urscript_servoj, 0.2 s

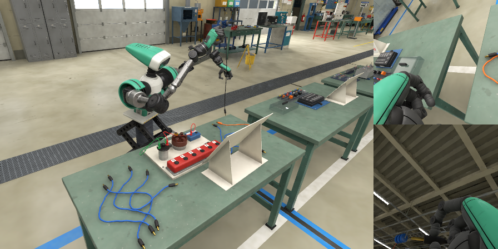R joints 103 21 -43 86 -148 17 -128, 562 34 726, 62 79 2, 5 -7 100, 0, tips 17 35 106, 24 55 108, 7 45 63, -10 43 56, -22 42 51. L joints 53 93 -12 110 79 -90 39, 449 457 325, 1 -1 -100, -92 -39 0, 16, tips 18 -25 106, 17 -68 108, 6 -44 74, -10 -40 66, -21 -39 60. Torso joints 215. Base. Camera 1053 -1311 917, -41 77 -48, 87 49 4
servoj([1.7927, 0.3697, -0.7456, 1.4993, -2.5864, 0.2933, -2.2286]) # right
rq_move(255) # right
set_thumb([0.017, 0.035, 0.106]) # right
set_index([0.024, 0.055, 0.108]) # right
set_middle([0.007, 0.045, 0.063]) # right
set_ring([-0.010, 0.043, 0.056]) # right
set_little([-0.022, 0.042, 0.051]) # right
servoj([0.9164, 1.6288, -0.2119, 1.9223, 1.3866, -1.5666, 0.6813]) # left
rq_move(213) # left
set_thumb([0.018, -0.025, 0.106]) # left
set_index([0.017, -0.068, 0.108]) # left
set_middle([0.006, -0.044, 0.074]) # left
set_ring([-0.010, -0.040, 0.066]) # left
set_little([-0.021, -0.039, 0.060]) # left
set_torso([0.215])
set_base([0.000, 0.000, 0.0000])

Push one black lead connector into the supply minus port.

servoj([1.8749, 0.2997, -0.8513, 1.4034, -2.5921, 0.2769, -2.3582]) # right
set_thumb([0.019, 0.046, 0.100]) # right
set_index([0.021, 0.045, 0.101]) # right
set_little([-0.021, 0.042, 0.051]) # right
servoj([0.9160, 1.6286, -0.2117, 1.9223, 1.3875, -1.5666, 0.6815]) # left
set_little([-0.021, -0.039, 0.059]) # left
